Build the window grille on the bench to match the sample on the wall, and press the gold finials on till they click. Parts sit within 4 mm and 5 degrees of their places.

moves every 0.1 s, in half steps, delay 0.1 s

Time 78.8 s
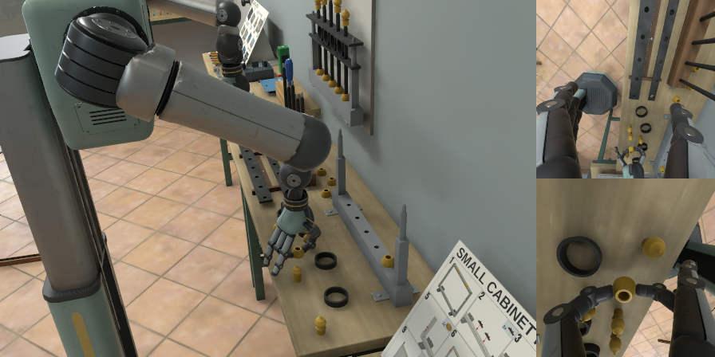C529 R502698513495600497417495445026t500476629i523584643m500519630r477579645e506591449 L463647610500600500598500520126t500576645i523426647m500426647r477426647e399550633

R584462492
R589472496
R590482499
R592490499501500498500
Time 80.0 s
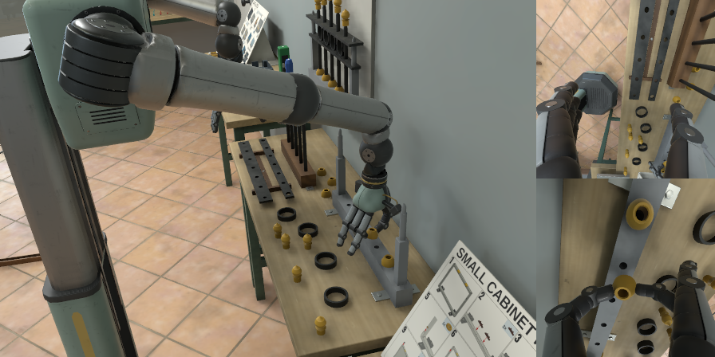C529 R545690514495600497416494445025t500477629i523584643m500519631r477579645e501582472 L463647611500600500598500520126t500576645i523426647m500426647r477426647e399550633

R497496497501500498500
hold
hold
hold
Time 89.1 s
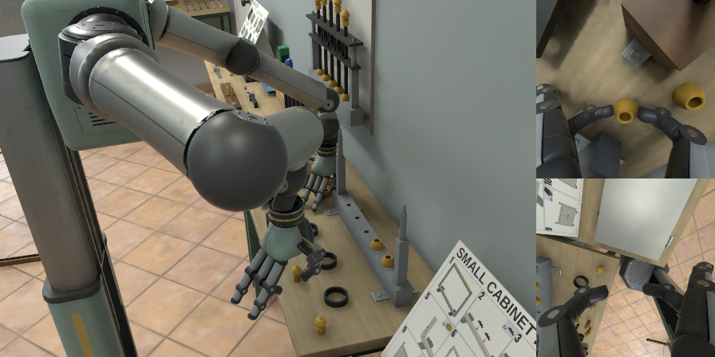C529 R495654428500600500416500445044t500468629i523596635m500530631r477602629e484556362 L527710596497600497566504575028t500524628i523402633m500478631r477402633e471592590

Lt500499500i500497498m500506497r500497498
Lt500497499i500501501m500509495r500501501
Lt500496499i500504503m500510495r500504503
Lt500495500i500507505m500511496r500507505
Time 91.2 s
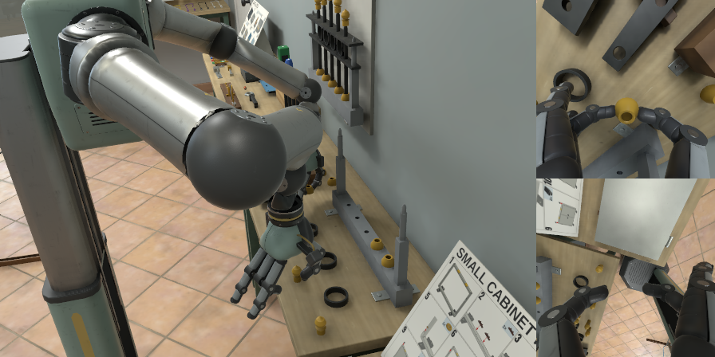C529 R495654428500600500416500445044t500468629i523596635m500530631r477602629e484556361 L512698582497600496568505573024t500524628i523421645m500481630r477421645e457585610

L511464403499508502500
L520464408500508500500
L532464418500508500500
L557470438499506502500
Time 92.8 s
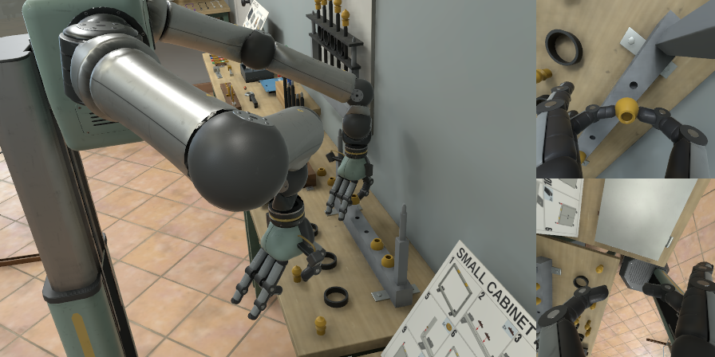C529 R495654428500600500416500445044t500468629i523596635m500530631r477602629e484556361 L542691554496600497575505565024t500524628i523421645m500481630r477421645e483584576

L485510527
L483516535
L487516527
L491514514
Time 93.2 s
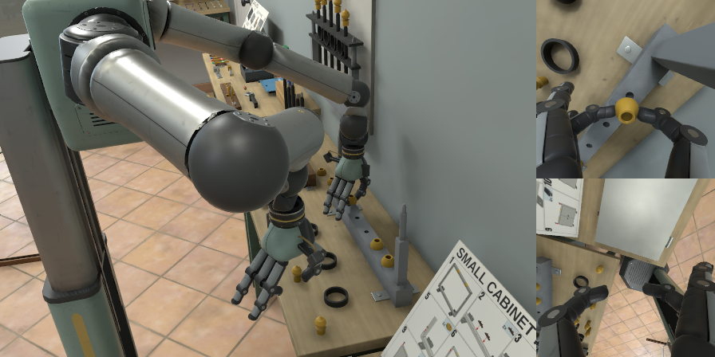C529 R495654428500600500416500445044t500468629i523596635m500530631r477602629e484556361 L540694559496600497575505565024t500524628i523421645m500481630r477421645e481586579

L494510505
L498506499
L498504499
L496502501
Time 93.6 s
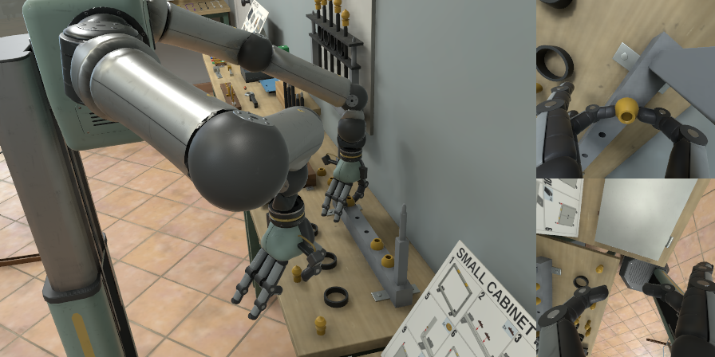C529 R496654428500600500416500445044t500468629i523596635m500530631r477602629e484556361 L540697560496600497575505565024t500524628i523421645m500481630r477421645e481587578

hold
hold
L495498503
L495496503
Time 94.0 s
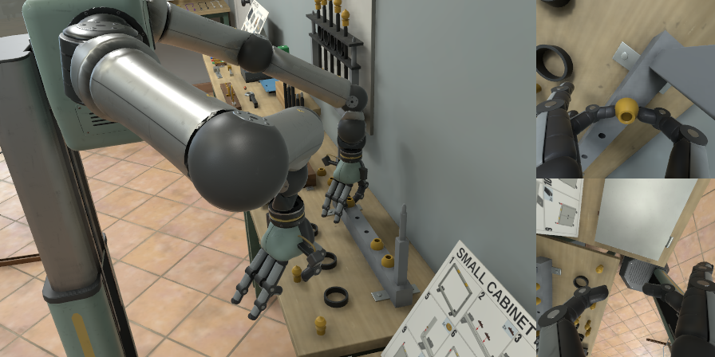C529 R495654428500600500416500445044t500468629i523596635m500530631r477602629e484556361 L540697560496600497576505565024t500523628i523421645m500481630r477421645e481587578

L495498503
L497500503
hold
L496500501
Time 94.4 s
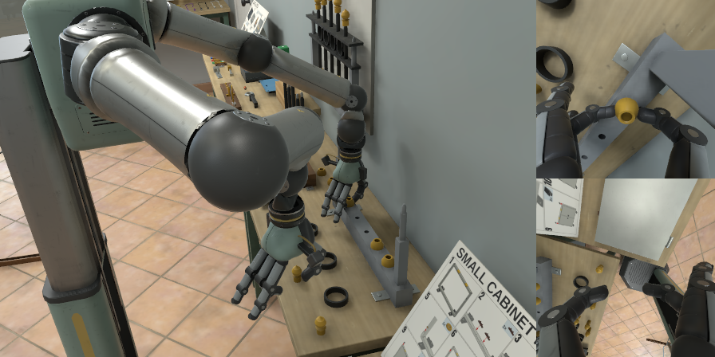C529 R495654428500600500416500445044t500468629i523596635m500530631r477602629e484556361 L539697560496600497575505565024t500523628i523421645m500481630r477421645e481587578

hold
hold
Lt500497499m500505498
Lt500500501m500501500
Lt500501500m500499500
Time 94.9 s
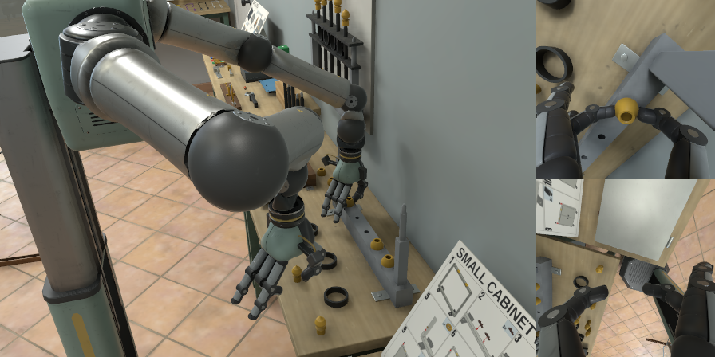C529 R495654428500600500416500445044t500468629i523596635m500530631r477602629e484556361 L539697560496600497575505565025t500523628i523421645m500481631r477421645e481587578

hold
Lt500502500m500500499
Lt500502500m500499499
Lt500506500i500498499m500495499r500498499
Lt500510502i500488493m500490499r500488493
L497498501t500511503i500484490m500492500r500484490
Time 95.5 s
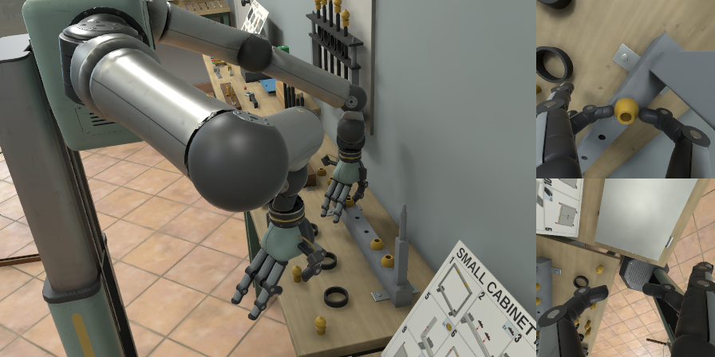C529 R496654428500600500416500445044t500468629i523596635m500530631r477602629e484556361 L539697560496600497575505565032t500527627i523421645m500477630r477421645e481587578

Lt500510503i500484489r500484489
Lt500509503i500488492r500488491
Lt500507502i500492494r500492494
Lt500500501i500494496
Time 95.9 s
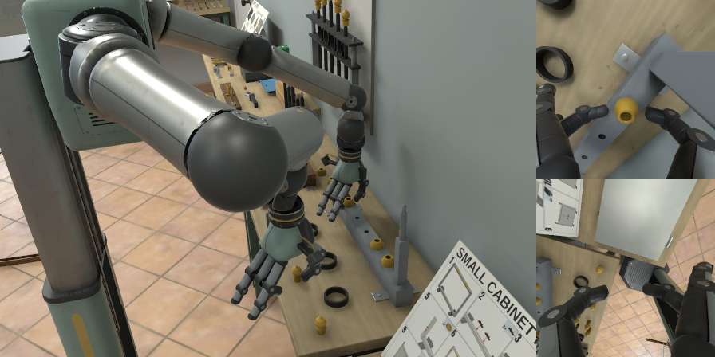C529 R495654428500600500416500445044t500468629i523596635m500530631r477602629e484556361 L539697560496600497575505565048t500536630i523402633m500470630r477403633e481587578

Lt500495499i500496497r500497498
Lt500494499r500497498
Lt500495499
hold
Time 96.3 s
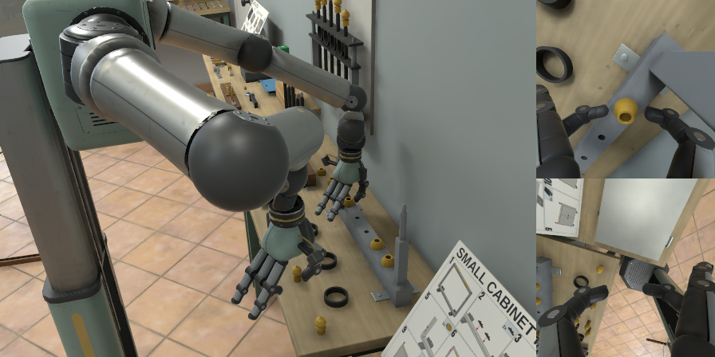C529 R495654428500600500417500445044t500468629i523596635m500530631r477602629e484556361 L539697560496600497575505565045t500533630i523398629m500470630r477398630e481587578

hold
hold
Lt500498499
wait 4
Lt500498499
hold
Lt500497499
hold
L496490501
L496474501
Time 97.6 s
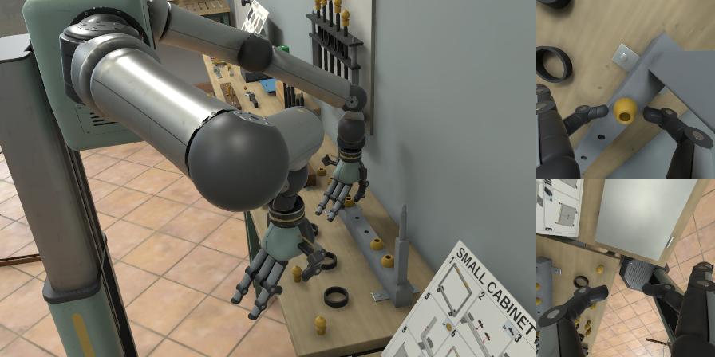C529 R496654428500600500416500445044t500468629i523596635m500530631r477602629e484556361 L539697560496600497576505565044t500532629i523398630m500470630r477397629e481587578

L489458495
L478448485t500500501
L461452469t500501501
L443464453
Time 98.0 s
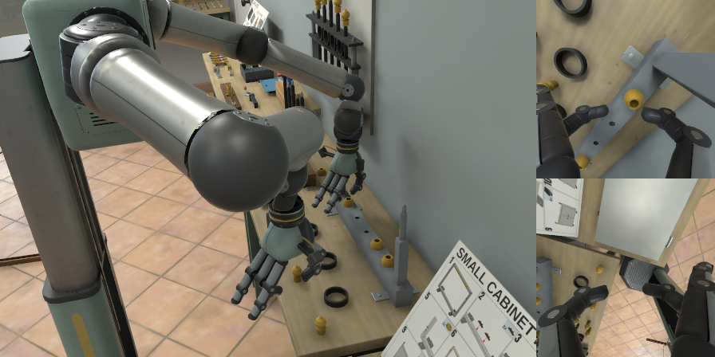C529 R495654428500600500416500445044t500468629i523596635m500530631r477602629e484556361 L536688557496600497575505565042t500530629i523398630m500470630r477397629e479584585

L432474443t500501500e480500530
L428476440e487498521
L438478449e499490510
L455484463e503488505
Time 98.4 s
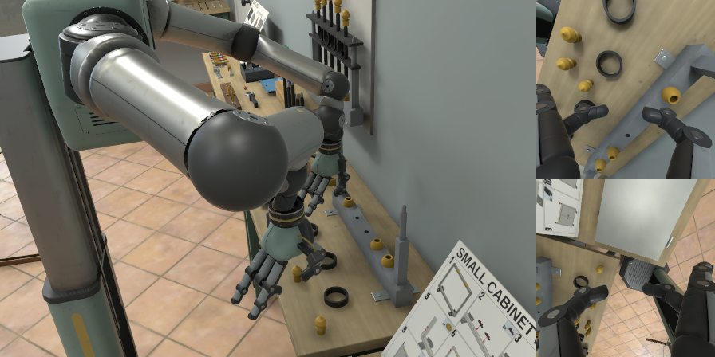C529 R495654428500600500416500445044t500468629i523596635m500530631r477602629e484556361 L522682545496600497575505565043t500531629i523398630m500470630r477397629e475583592

L474490477e502494501
L486496491e501500498
Le501500498
L497500501
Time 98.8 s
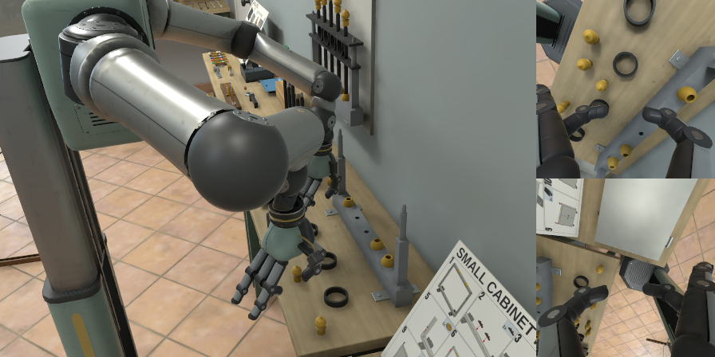C529 R496654428500600500416500445044t500468629i523596635m500530631r477602629e484556362 L517680541496600497575505565043t500531629i523398630m500470630r477397629e475582593

hold
Lt500502502m500499502
Lt500510509m500489510
Lt500527517m500473516
Lt500536515m500467514
Lt500534508m500471508
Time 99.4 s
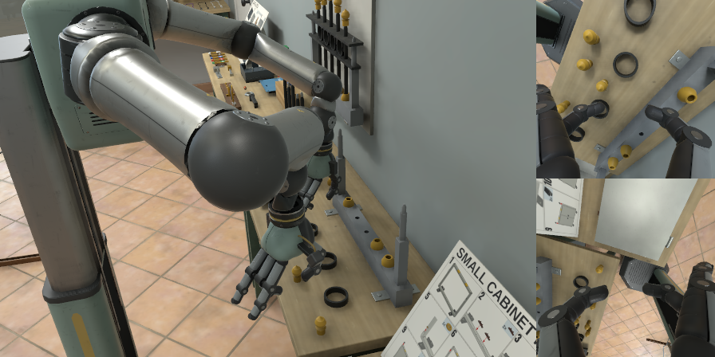C529 R495654428500600500417500445044t500468629i523596635m500530631r477602629e484556362 L517681541496600497575505565063t500540638i523398630m500459640r477397629e475582593

Lm500480501
Lt500512498
hold
hold
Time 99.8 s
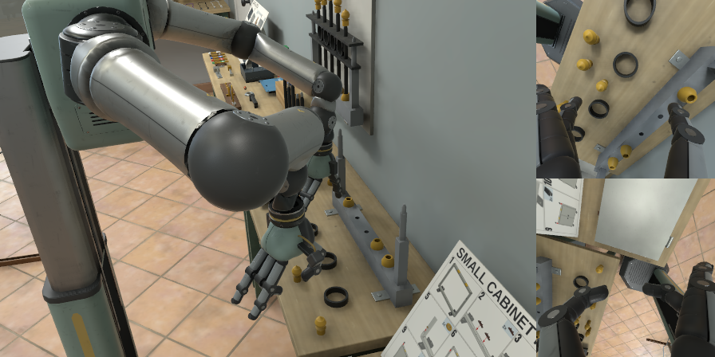C529 R495654428500600500416500445044t500468629i523596635m500530631r477602629e484556362 L517681541496600497575505565126t500574645i523398630m500427647r477397629e475582593

L498488512t500497500m500504500e503482509
L497476524t500493500m500507500e502466520
L497470530t500490500m500510500e497466524
L496472532t500489500m500510500e497466522
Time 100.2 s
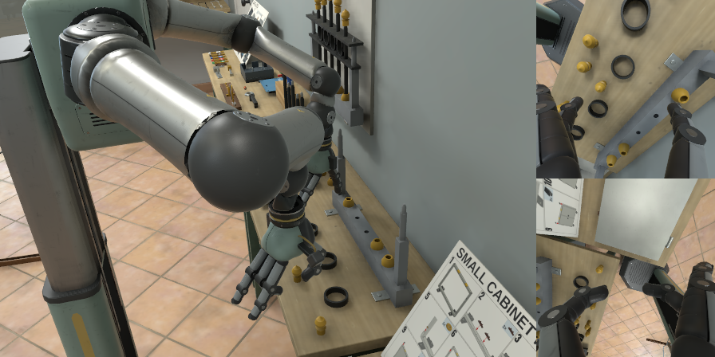C529 R496654428500600500416500445044t500468629i523596635m500530631r477602629e484556361 L517677544496600497575505565121t500570645i523398630m500432647r477397629e475578596

L495468536501500498500t500491500m500511500e496462526
L496460541t500492500m500511500e491464529
L495458542t500494499m500511499
L495460542t500494499m500511499
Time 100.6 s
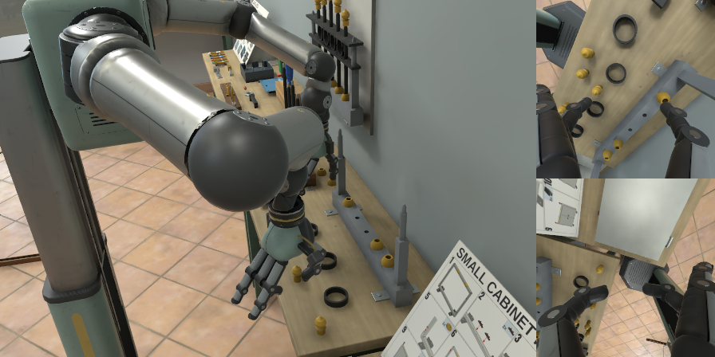C529 R496654428500600500417500445044t500468629i523596635m500530631r477602629e484556361 L517670552497600497575504566097t500560646i523398630m500445647r477397629e473571602

L495460542t500494499m500511500e488462526
L497460543t500493500m500511501e491456522
L497460543t500492500m500512501e484464524
L495460544t500491500m500512500e485462522
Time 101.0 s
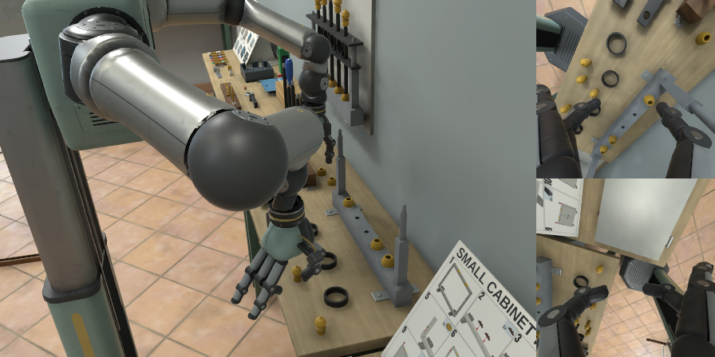C529 R495654428500600500416500445044t500468629i523596635m500530631r477602629e484556361 L516662561497600497575504565078t500553645i523398630m500458647r477397629e469563608

L495460542503500499500t500491500m500512500e483458522
L495458542t500491500m500512500e484466518
L495460542t500491500m500512500e482466517
L495462542t500491500m500506500e485462516
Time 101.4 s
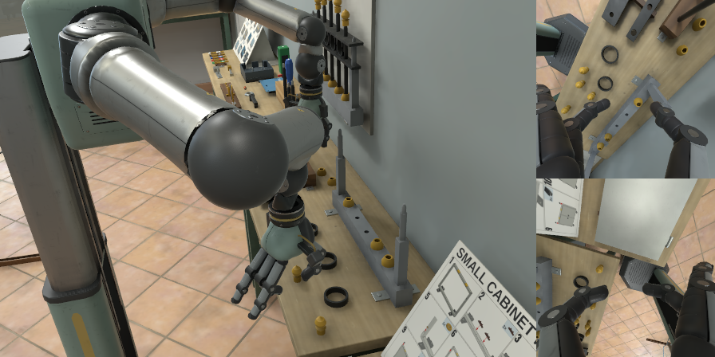C529 R495654428500600500416500445044t500468629i523596635m500530631r477602629e484556362 L515652572498600498575503566052t500543645i523398630m500473647r477397629e463553615

L495460542t500490500m500505500e485456516
L495458542t500489500e484454512
L496458541501500498500t500488500e479464514
L496460541t500488500e476474516
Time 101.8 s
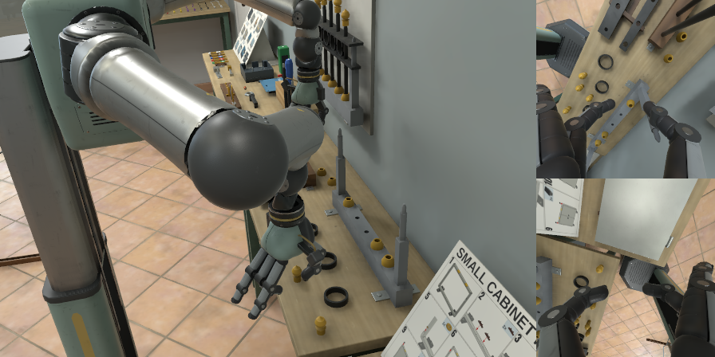C529 R496654428500600500417500445044t500468629i523596635m500530631r477602629e484556362 L515644580498600498575503566038t500534645i523398630m500478647r477397629e460545618

L495460542t500493498i500501500m500513496r500501501e480466511
L495462542t500499500i500499499m500501500r500500499e483464507
L495462542t500498500
L497464545t500498500
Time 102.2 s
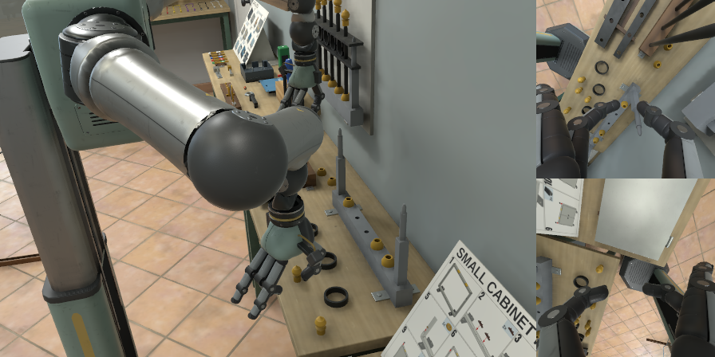C529 R495654428500600500416500445044t500468629i523596635m500530631r477602629e484556361 L514636589499600498576502566025t500526645i523401632m500483646r477399630e454538621

L496466547503500499500t500497500i500496497r500496497
L494468546m500498500r500496496e484472504
L495474549i500498498e484472504
L496478553r500499499
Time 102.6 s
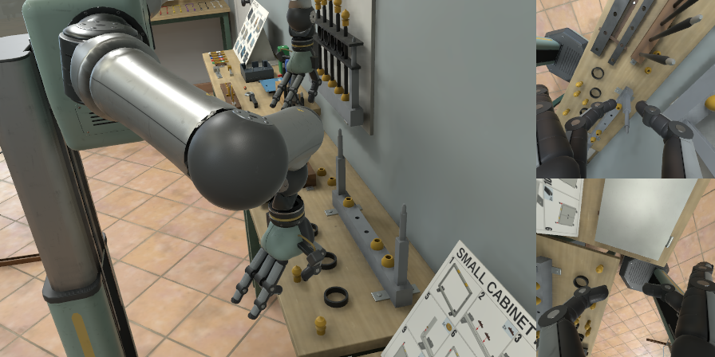C529 R495654428500600500416500445044t500468629i523596635m500530631r477602629e484556362 L514629600499600499576501565027t500524645i523398629m500479647r477398630e449534623

L494484555
L494486553
L495490544503500499500
L496494532
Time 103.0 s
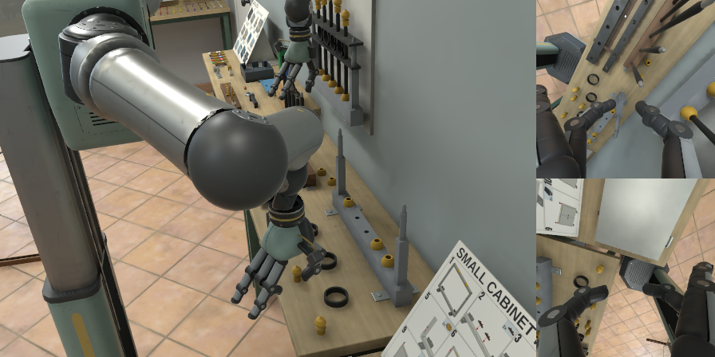C529 R495654428500600500416500445044t500468629i523596635m500530631r477602629e484556362 L513626611499600499576501566027t500523645i523397629m500478647r477397629e444532625

L496494528
L497494524
L496496511
L497498503
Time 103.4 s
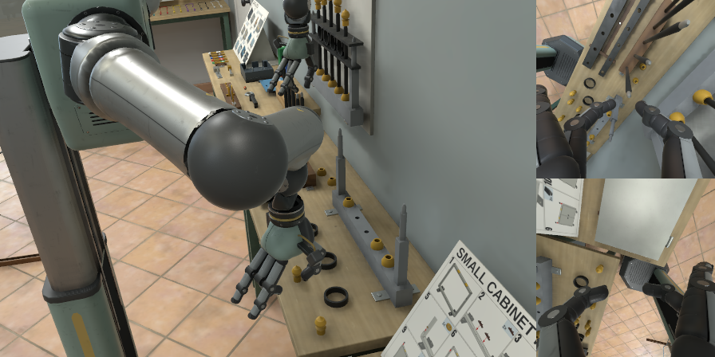C529 R495654428500600500416500445044t500468629i523596635m500530631r477602629e484556362 L513625617500600500576500565027t500523645i523397629m500478647r477397629e443532626

hold
hold
L497508501
L498522506
L498548506
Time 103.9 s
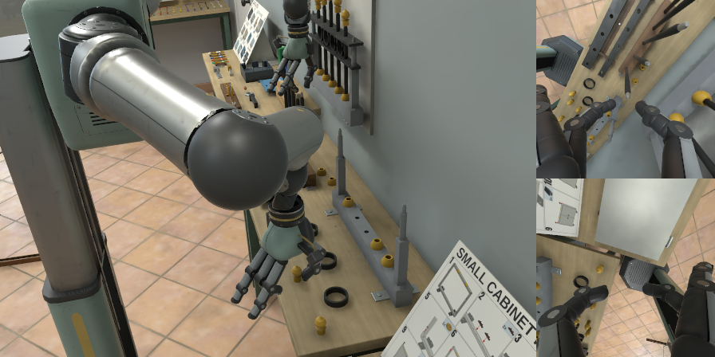C529 R495654428500600500416500445044t500468629i523596635m500530631r477602629e484556362 L512626618500600500576500565027t500523645i523397629m500478647r477397629e443533626

L497570501
L497586501e520532496
L497588501e523530493
L498570499
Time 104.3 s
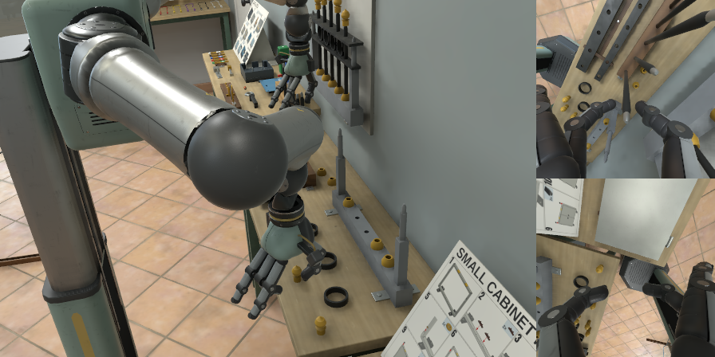C529 R495654428500600500416500445044t500468629i523596635m500530631r477602629e484556362 L512640619499600500576501565027t500523645i523397629m500478647r477397629e445538626

L499548497
L497524497e504524499
L496510499e499522502
hold
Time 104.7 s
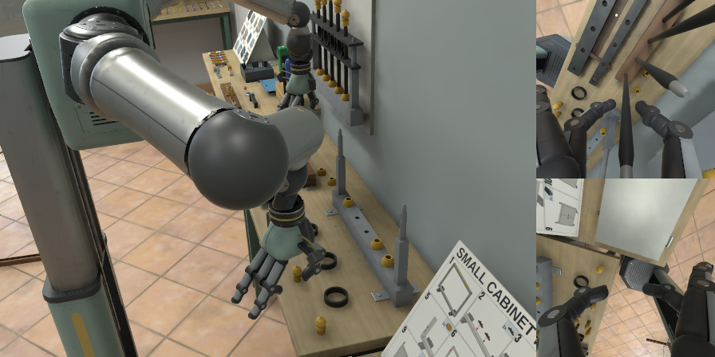C529 R496654428500600500417500445044t500468629i523596635m500530631r477602629e484556361 L513652619500600500576500565027t500523645i523397629m500478647r477397629e448544625

L498500499
L498500499
hold
hold
